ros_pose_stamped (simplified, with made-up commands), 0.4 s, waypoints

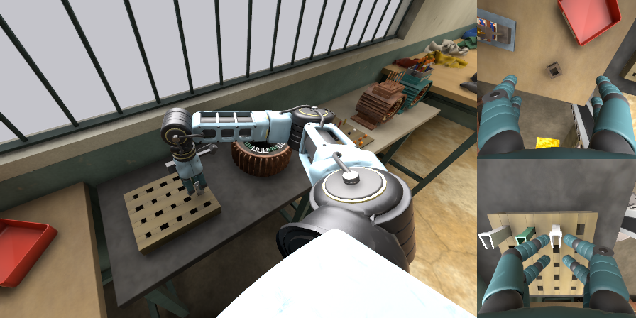R 449 -243 96, 0 0 -100, -96 29 0, 19, tips 18 -17 131, 19 18 131, -19 18 131, -19 -18 131. L 511 295 287, 0 0 -100, 0 -100 0, 112, tips 19 66 131, 19 -66 131, -19 -66 131, -19 66 131. Base. Head -49 46. Camera 107 -60 593, 45 -52 -72, -75 -66 0
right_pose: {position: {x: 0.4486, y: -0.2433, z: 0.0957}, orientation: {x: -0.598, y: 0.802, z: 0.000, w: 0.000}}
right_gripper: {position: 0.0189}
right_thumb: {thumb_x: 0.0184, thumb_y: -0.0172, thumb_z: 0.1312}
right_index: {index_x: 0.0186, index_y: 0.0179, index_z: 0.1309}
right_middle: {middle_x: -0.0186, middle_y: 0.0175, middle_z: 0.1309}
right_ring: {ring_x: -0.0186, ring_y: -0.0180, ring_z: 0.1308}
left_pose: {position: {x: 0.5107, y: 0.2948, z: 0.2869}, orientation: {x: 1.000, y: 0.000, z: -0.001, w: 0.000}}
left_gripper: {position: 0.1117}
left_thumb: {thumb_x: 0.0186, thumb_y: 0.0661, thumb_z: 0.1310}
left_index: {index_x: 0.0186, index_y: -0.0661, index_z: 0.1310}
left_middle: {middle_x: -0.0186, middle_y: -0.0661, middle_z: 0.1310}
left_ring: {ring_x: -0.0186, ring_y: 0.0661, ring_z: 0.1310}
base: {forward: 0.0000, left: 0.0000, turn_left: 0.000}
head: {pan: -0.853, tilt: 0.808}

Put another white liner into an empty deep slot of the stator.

right_pose: {position: {x: 0.4488, y: -0.2435, z: 0.0962}, orientation: {x: -0.598, y: 0.802, z: 0.000, w: 0.000}}
right_gripper: {position: 0.0078}
right_thumb: {thumb_x: 0.0184, thumb_y: -0.0120, thumb_z: 0.1307}
right_index: {index_x: 0.0186, index_y: 0.0142, index_z: 0.1310}
right_middle: {middle_x: -0.0186, middle_y: 0.0104, middle_z: 0.1309}
right_ring: {ring_x: -0.0186, ring_y: -0.0117, ring_z: 0.1308}
left_pose: {position: {x: 0.5107, y: 0.2951, z: 0.2868}, orientation: {x: 1.000, y: 0.000, z: -0.001, w: 0.000}}
head: {pan: -0.851, tilt: 0.807}
